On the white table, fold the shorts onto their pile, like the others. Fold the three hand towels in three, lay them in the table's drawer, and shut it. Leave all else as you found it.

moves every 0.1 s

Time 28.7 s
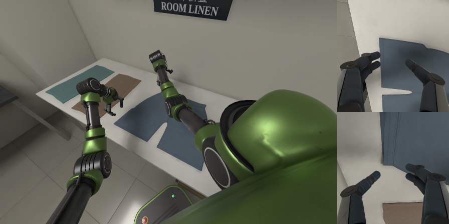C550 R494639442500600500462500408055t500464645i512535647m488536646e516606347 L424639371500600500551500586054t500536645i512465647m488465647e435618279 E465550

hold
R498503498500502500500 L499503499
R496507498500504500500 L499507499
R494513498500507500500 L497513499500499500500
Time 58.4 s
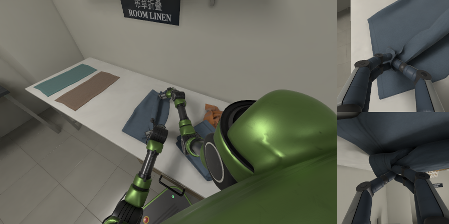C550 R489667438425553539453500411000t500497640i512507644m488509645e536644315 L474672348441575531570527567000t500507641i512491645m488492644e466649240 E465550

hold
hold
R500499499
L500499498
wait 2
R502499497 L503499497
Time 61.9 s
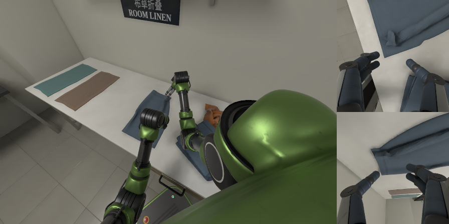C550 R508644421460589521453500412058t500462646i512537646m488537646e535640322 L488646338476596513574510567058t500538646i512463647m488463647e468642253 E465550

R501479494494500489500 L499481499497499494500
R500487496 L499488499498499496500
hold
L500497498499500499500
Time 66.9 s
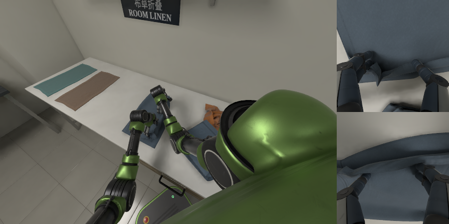C550 R493678411500600500476500403099t500441646i512558647m488557647e523641316 L477678359500600500555500583085t500551646i512449647m488448648e459639259 E465550

R517499493 L516500489
R516499493500499500500 L516499489i500502500m500502500
R516499494 L516499490t500506499i500495499m500496499
R516499494 L516499490t500509499i500491499m500493499
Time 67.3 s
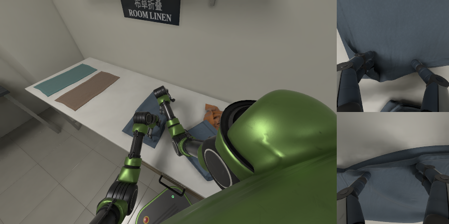C550 R498678409500600500476500403099t500441646i512558647m488557647e525643314 L482678356500600500556500583084t500551646i512450647m488449647e461641257 E465550

R517499494 L516499490i500492500
R517499494 L516499490
R517499494 L516499490t500502500m500498500
R515499494 L515499490
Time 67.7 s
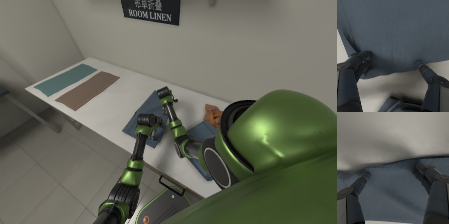C550 R503678408500600500476500403099t500441646i512558647m488557647e528645312 L487678353500600500556500583099t500559645i512442647m488443646e462642255 E465550

R513499494 L513499491
R511499495t500499499 L510500493
R509499496 L508500494
hold
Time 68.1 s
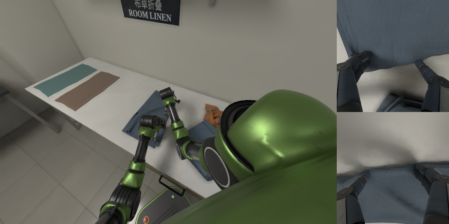C550 R507678407500600500476500403100t500441645i512558647m488557647e530646310 L491678351500600500556500583100t500559645i512442647m488442646e464643253 E465550

Rt500499500
hold
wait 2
R500498499 L500498499
R500495499e499494502 L500494499e500494502
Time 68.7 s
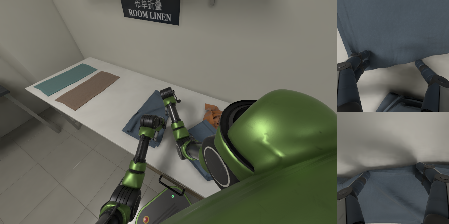C550 R507678406500600500476500403101t500440645i512558647m488557647e530646310 L491678350500600500556500583100t500559645i512442647m488442646e464643253 E465550

R500489499e499489502 L500489499e500489502
R500483499t500500501e500482501 L500483499e500482501
R500476499e500476501 L500477498e500476501
R500470499t500501500e499472502 L500471498e500472502
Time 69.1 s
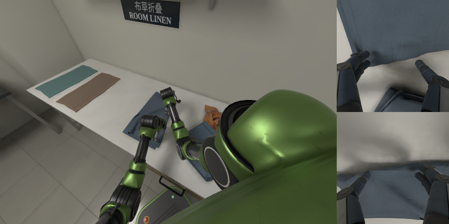C550 R507678406500600500476500403100t500441646i512558647m488557647e530647310 L491678350500600500556500583100t500559645i512442647m488442646e464644253 E465550

R500465499e499470503 L500465498e500470503
R500464499e499470503 L500465499e500470503
R500467498e499470502 L499466499e500470503
R500469498e499470502 L499469499e500470502
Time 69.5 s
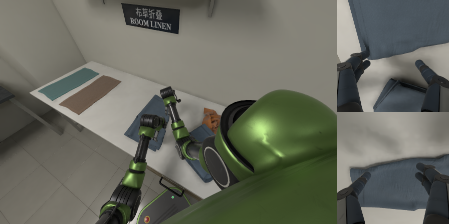C550 R507677406500600500476500403099t500441645i512558647m488557647e530647311 L491676350500600500556500583100t500559645i512442647m488442646e464644253 E465550

R499470498e499470502 L499470499e500470502
R499471498e499470502 L500471499e500470501
R499470499e499470502 L500471498e500470501
R500469499e499470502 L500470498e500470502
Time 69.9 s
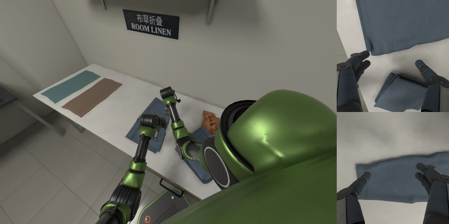C550 R507677406500600500476500403099t500441645i512558647m488557647e530647310 L491677350500600500556500583100t500559645i512442647m488442646e464644254 E465550

R500470499e500470502 L500471498e500470501
R500469498e500470502 L500470499e500470502
R500471498e500470501 L500471499e500470502
R500470498e500470501 L500470499e500470502
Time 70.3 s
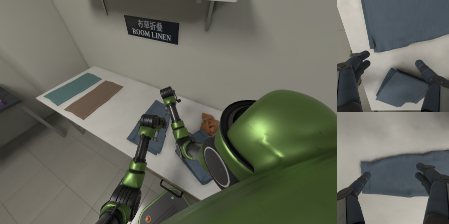C550 R507677406500600500476500403099t500441645i512558647m488557647e530647310 L491677350500600500556500583100t500559645i512442647m488442646e464644253 E465550

R500470499e499470502 L500470498e500470502
R500469499e499470502 L500469498e500470502
R500469499e499470502 L499470498e500470502
R500470498e500470502 L499471499e500470502
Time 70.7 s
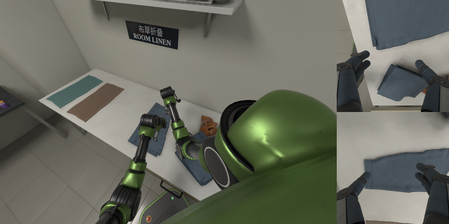C550 R507677406500600500476500403099t500441645i512558647m488557647e530647310 L491676350500600500556500583100t500559645i512442647m488442646e464644253 E465550

R500470498e499470502 L499471499e500470502
R500471498e500470501 L500471499e500470502
R500470498e499470502 L500470498e500470502
R500470499e499470502 L500470498e500470501
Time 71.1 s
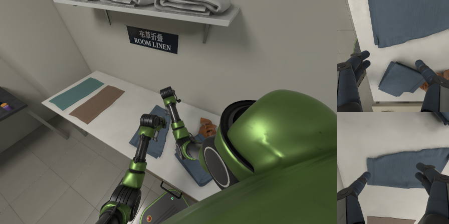C550 R507677406500600500476500403099t500441645i512558647m488557647e530647310 L491677350500600500556500583100t500559645i512442647m488442646e464644253 E465550

R499472499e499470502 L500472498e500470501
R499475499e500470501 L500476498e500470501
R499481498e500475500 L500481498e500475501
R500487498 L500487498
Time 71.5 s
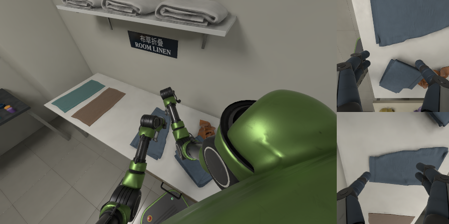C550 R507678406500600500476500403099t500441645i512558647m488557647e530647310 L491678350500600500556500583100t500559645i512442647m488442646e464643253 E465550

hold
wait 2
L499498499
hold
hold
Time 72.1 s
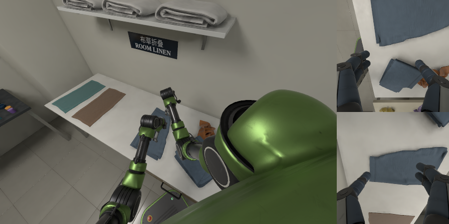C550 R507678406500600500476500403099t500441645i512558647m488557647e530646310 L491678350500600500556500583100t500559645i512442647m488442646e464643253 E465550

R498499498500502502500 L494499499500501501500
R495500497500504504500t500499500i500501500m500501500 L487500500501501503500t500499500i500501500m500501500
R492502496499507508500 L477502501501503505500
R489503495499510511500m500501500 L468503502502503506500t500498500i500500499
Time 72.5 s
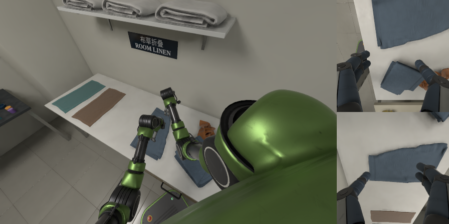C550 R506679406495600500472498404101t500441645i512558647m488558647e530646310 L487679351497600501557501582099t500559645i512443647m488443646e463643253 E465550

R486503495498513514500t500499500m500501500 L459503502502505508500t500499500i500501500
R484503495498516516500t500499500i500501500 L453504502502506509500t500498500m500501500
R484502495498517517500m500501500 L449503501502506510500t500499500
R484502496497518518500t500499500i500501500m500502500 L447504501501506511500t500498500i500501500m500502500
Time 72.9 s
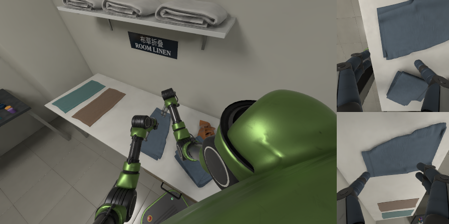C550 R501680405478598500458490410102t500440645i512559647m488559647e531646309 L473680352488599503561505579097t500557645i512443647m488443646e460644252 E465550

R484501496497518518500t500499500 L447503500501506511500t500499500i500501500
R484500497497518518500t500499500i500501500 L447503499501507511500t500498500
R485500497497518517500t500499500 L448503498501507511500t500500501i500501500
R486499498497519517500t500499500i500501500m500501500 L449503496500507510500t500499500i500502500m500501500
